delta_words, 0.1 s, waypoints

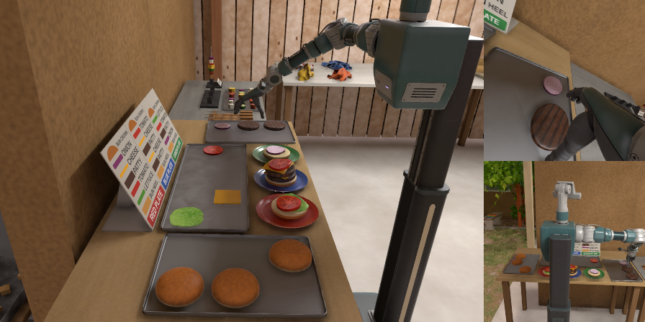R 44 573 1689, -1 100 1, -93 -2 37, 96, tips 15 -20 119, 21 113 120, 4 114 121, -13 114 117, -28 111 97. Base. Camera 639, 1 43 90, 100 -2 0

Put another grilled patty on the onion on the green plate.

R left 2 down 46 away 2 cw 1t500500500i500499501m500500500r500500500l500500500 B500501500
